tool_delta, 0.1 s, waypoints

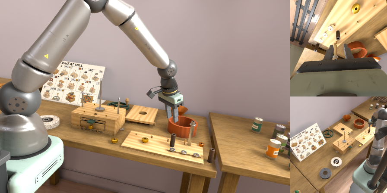R 153 339 829, 24 96 17, -54 -1 84, 33. Base. Camera 499, 3 30 95, 99 -10 0

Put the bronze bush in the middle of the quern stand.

R407470500476476442500 B500500500
